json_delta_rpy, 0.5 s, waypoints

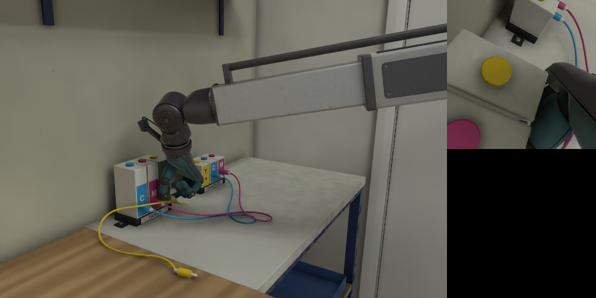R 662 443 31, 8 40 -91, 23 -90 -37, 0, tips 16 37 104, 19 58 103, 7 32 70, -8 29 64, -17 31 56. Base. Camera -107 859 378, 78 -58 -24, -60 -80 0

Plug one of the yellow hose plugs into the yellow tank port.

{"arm": {"position": {"x": 2.8, "y": 0.5, "z": 0.9}, "rotation": {"roll": -0.4, "pitch": 0.5, "yaw": -1.2}, "thumb": {"thumb_x": 3.2, "thumb_y": 17.7, "thumb_z": -12.8}, "index": {"index_x": 3.7, "index_y": -15.5, "index_z": -11.5}, "middle": {"middle_x": 0.0, "middle_y": -0.4, "middle_z": 0.3}, "ring": {"ring_x": -0.2, "ring_y": 0.1, "ring_z": -1.4}, "little": {"little_x": 0.6, "little_y": -0.3, "little_z": 1.4}}, "base": {"forward": -0.2, "left": 0.0, "turn_left": 0.0}}
